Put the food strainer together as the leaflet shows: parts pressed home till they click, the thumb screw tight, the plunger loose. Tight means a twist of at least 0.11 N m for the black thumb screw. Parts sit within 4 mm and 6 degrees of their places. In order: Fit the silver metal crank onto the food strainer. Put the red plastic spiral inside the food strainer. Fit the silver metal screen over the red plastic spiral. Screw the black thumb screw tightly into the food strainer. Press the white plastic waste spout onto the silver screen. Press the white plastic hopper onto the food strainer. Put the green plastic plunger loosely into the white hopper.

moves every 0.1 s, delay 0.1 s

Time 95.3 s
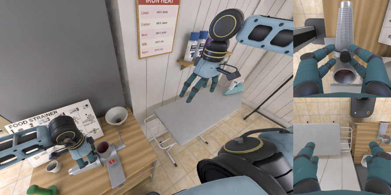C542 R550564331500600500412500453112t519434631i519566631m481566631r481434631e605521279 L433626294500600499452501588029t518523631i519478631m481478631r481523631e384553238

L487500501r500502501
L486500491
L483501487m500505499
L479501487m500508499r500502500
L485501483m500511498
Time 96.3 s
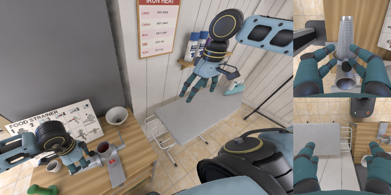C542 R550563331500600500412500453112t519434631i519566631m481566631r481434631e606521279 L429626288500600500452500588029t518523631i519478631m481481630r481524631e381553231

L515500511r500495499
L520500510
L515500515m500499500r500490499
L501500524r500489498
L489499525r500490498
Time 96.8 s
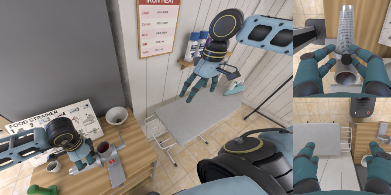C542 R550563331500600500412500453112t519434631i519566631m481566631r481434631e606520279 L434626291500600499452501588029t518523631i519478631m481478631r481527632e384553237

L486499515r500498500
L487500501r500502500
L487500491
L483501487m500505499
L479501487m500508498
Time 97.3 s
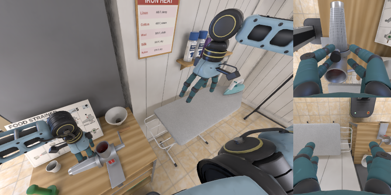C542 R550564331500600500412500453112t519434631i519566631m481566631r481434631e605520279 L429626297501600499452501588029t518523631i519478631m481471632r481521631e383553238

L484501483m500511498
L499500473m500512498
L511500472m500509498
L515499482m500501500e499497497
L514499496m500498501
